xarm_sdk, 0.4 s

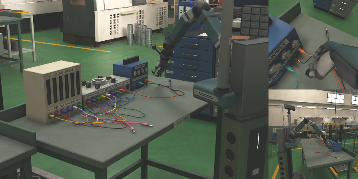R 661 61 85, 18 60 -78, 41 -77 -49, 14, tips 18 26 107, 17 68 108, 6 43 74. Base. Camera -1463 1603 767, 80 -52 -28, -55 -84 0
arm.set_servo_cartesian([660.9, 61.1, 84.7, -147.6, -22.6, 14.3])
arm.set_gripper_position(126)
arm.move_thumb(17.5, 26.4, 106.8)
arm.move_index(17.2, 68.1, 107.9)
arm.move_middle(6.3, 43.2, 73.8)
base.move(0.0, 0.0, 0.0)

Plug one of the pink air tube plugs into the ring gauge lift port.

arm.set_servo_cartesian([637.1, 157.0, 85.7, -150.4, -24.2, 29.4])
arm.set_gripper_position(124)
arm.move_thumb(17.3, 27.1, 106.9)
arm.move_index(17.2, 68.1, 107.8)
arm.move_middle(6.3, 43.3, 73.9)
base.move(0.2, 0.0, 0.0)
